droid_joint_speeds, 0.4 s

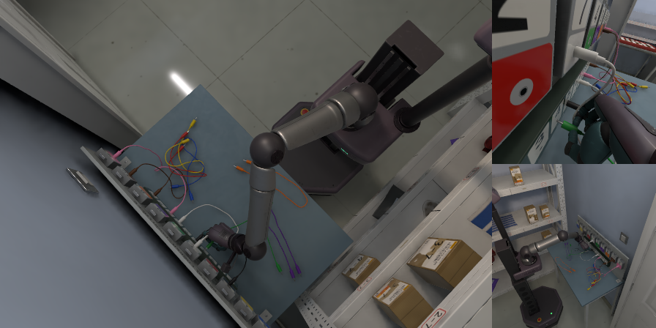R joints 12 74 43 72 78 -71 -22, 716 5 74, 42 0 -91, 8 -100 4, 1, tips 18 36 106, 18 57 108, 6 46 62, -10 44 55, -22 43 50. Torso joints 745. Base. Camera 570 37 1497, -10 -11 -99, -74 68 0

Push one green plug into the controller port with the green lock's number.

[-0.02, 0.01, 0.01, -0.05, 0.02, -0.01, -0.04, 1.00, 0.002, 0.013, -0.009, 0.003, -0.009, -0.009, 0.000, 0.000, 0.000, 0.000, -0.003, 0.003, 0.000, 0.000, 0.000, 0.000, 0.000, 0.000, 0.000]
